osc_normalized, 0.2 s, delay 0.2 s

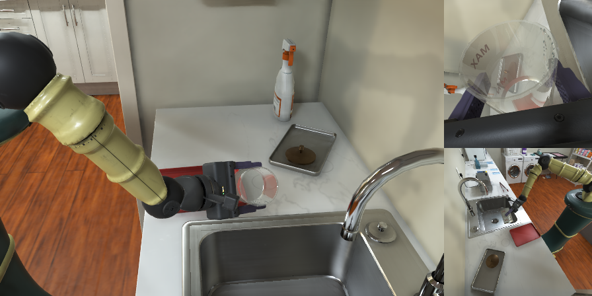R 688 -133 131, 85 43 -29, 4 -60 -80, 77. Camera 557 -769 647, 7 83 -55, 100 -9 0

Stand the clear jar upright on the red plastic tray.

[-0.098, 0.131, -0.009, -0.200, -0.037, 0.108, -0.21]
